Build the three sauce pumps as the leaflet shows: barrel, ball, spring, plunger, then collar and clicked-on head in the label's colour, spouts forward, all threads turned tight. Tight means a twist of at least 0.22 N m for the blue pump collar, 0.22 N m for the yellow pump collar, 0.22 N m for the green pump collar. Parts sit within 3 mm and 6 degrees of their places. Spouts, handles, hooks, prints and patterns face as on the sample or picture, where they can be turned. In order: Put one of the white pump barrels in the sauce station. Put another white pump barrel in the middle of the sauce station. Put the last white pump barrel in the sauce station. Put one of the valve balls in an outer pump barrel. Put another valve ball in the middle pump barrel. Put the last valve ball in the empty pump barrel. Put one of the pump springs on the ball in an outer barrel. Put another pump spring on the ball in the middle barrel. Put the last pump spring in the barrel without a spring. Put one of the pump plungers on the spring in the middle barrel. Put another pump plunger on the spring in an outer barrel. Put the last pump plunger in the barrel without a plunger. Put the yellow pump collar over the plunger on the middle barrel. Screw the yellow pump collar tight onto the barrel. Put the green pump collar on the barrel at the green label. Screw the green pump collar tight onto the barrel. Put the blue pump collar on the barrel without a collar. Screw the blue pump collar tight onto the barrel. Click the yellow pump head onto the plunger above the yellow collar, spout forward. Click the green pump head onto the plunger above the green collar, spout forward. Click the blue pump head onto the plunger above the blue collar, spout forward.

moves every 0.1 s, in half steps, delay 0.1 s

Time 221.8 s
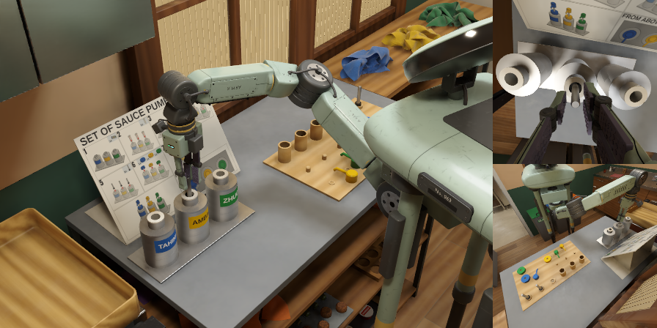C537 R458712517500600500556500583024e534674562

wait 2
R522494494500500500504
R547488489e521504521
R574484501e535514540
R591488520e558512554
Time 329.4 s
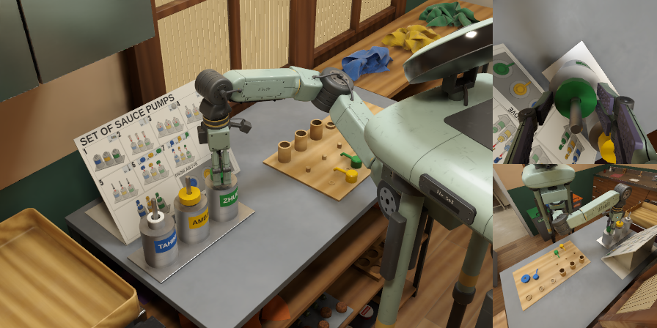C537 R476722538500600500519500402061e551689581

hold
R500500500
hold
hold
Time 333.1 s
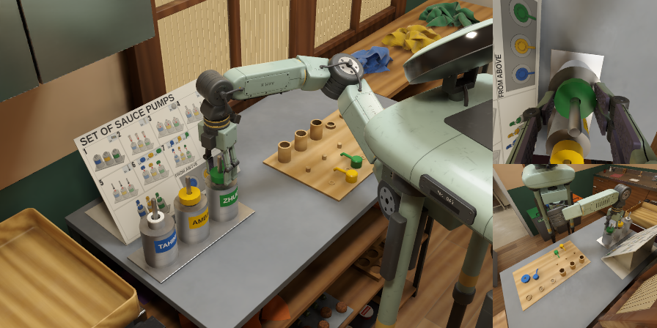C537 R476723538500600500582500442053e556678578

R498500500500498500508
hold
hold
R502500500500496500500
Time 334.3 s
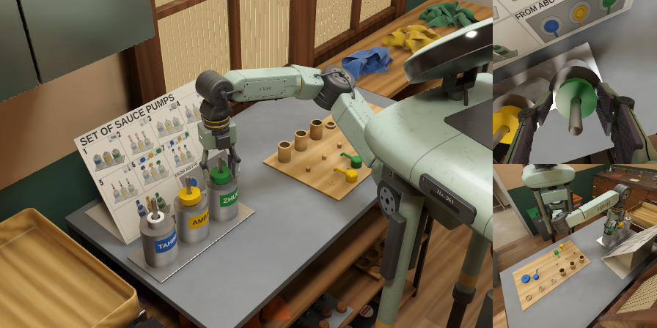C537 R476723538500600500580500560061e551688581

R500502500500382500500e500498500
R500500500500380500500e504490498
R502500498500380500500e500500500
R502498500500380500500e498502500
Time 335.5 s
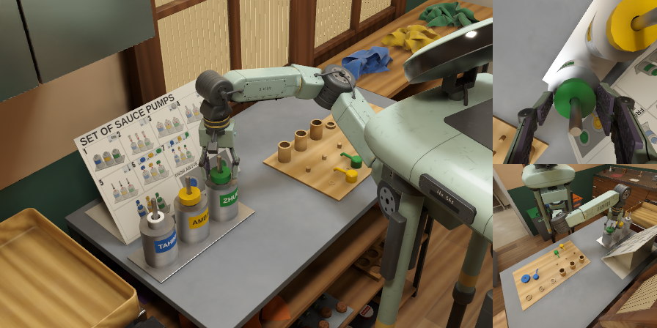C537 R477723538500600500401501489061e552688581

R500500502500422500500
R500500500500466500500
hold
hold
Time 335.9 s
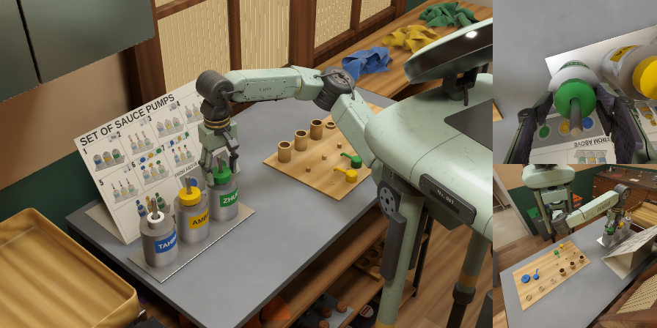C537 R477723538500600500416500446061e551689581

R500500500500502500486
hold
hold
hold
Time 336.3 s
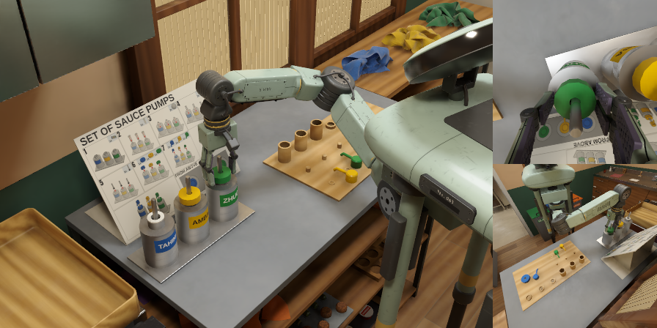C537 R477723538500600500416500446054e551688581

hold
hold
R500500500500502500493
R500500500500538500500
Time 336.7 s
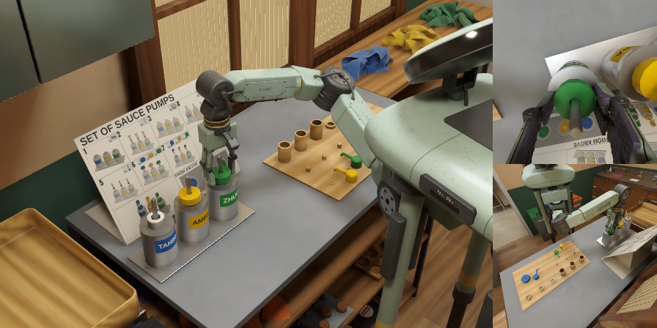C537 R477723538500600500415500447053e551688581

R500500500500582500500
R500500500500610500500
R500500500500614500500
R500500500500618500500
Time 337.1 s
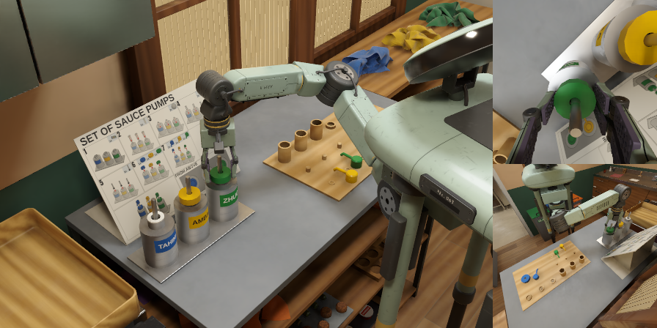C537 R477723538500600500401500513053e554682580

R500500498500616500500e509478493
R500500498500614500500e504486494
R500500498500616500500e500498500
R500500498500616500500e500496498
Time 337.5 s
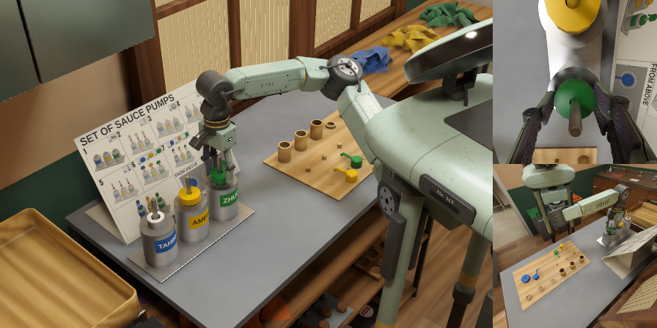C537 R476723538500600500443500582053e555679579

R500500498502616500500e496502500
R500500498502602500500e496502500
R500500498500580500500
R500500498500558500500e498498498
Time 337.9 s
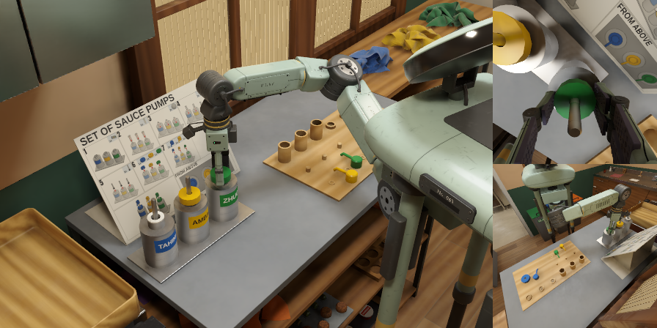C537 R476723538500600500512500599053e556678579

R500500498500542500500e492512501
R500500498500530500500
R500500498500520500500
R500500498500512498500
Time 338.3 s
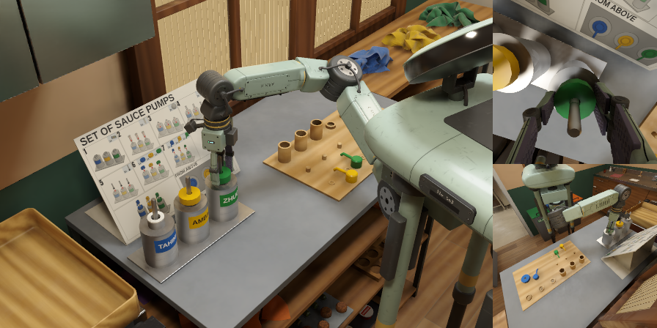C537 R476723538500600500535500594053e555679579

hold
hold
R500500500500500500500
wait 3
R500500500500500500510
R500500500500500500509
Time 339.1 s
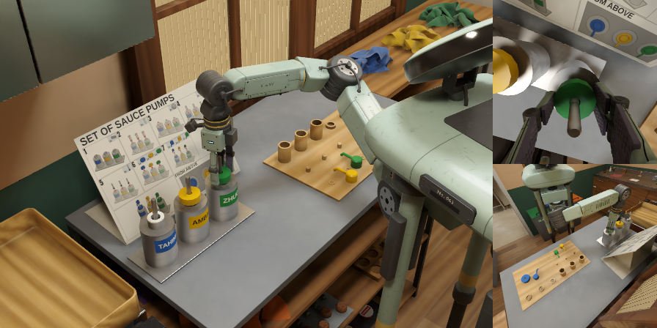C537 R476723538500600500536500593053e555679579

hold
hold
hold
hold
R506478498500502500508
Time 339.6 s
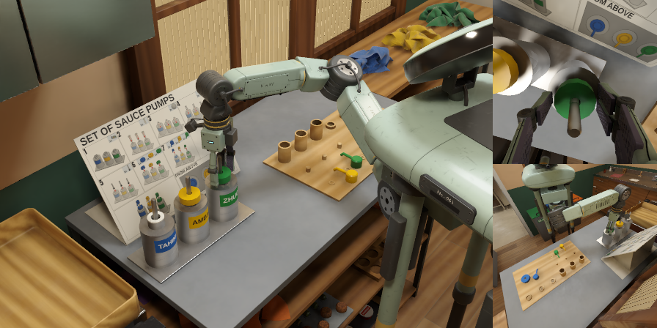C537 R476723538500600500536500593062e555679579

R516456501
R535444512502500500500
R556446526500496500500
R575460543
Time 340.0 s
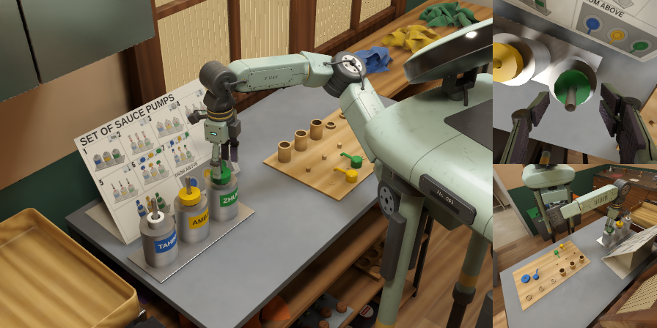C537 R482715540500600501536499593070e562675579

R590472558500496500500
R600484569500496498500
R603494575500496498500
R603504579500496498500e607540525
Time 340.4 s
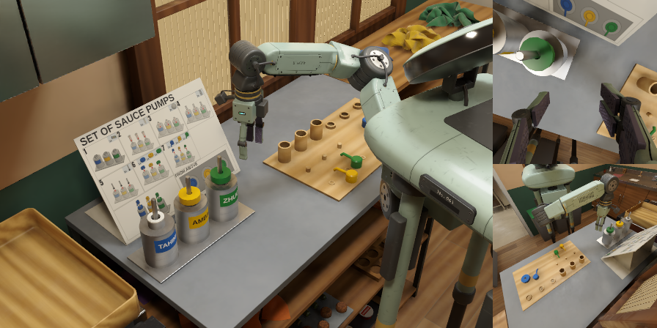C537 R501709552500600500534500594070e583677585

R603510581500494498500e609542517
R599516581e618520498
R601520583500496498500e628500479
R599520583500496498500e620504472
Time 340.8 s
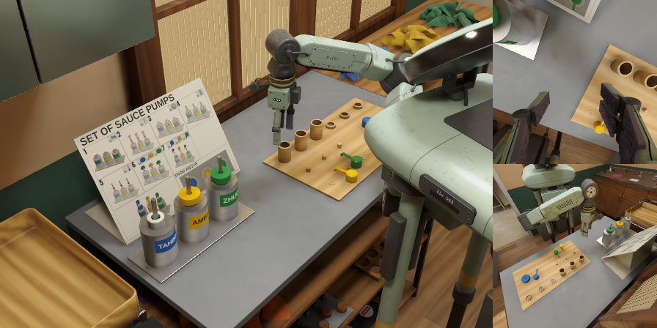C537 R522711569500600500531500595070e608682585

R598522585500496498500e611506465
R596526585500496500500e601512463
R597528583500494500500e593508458
R597530583e583510458
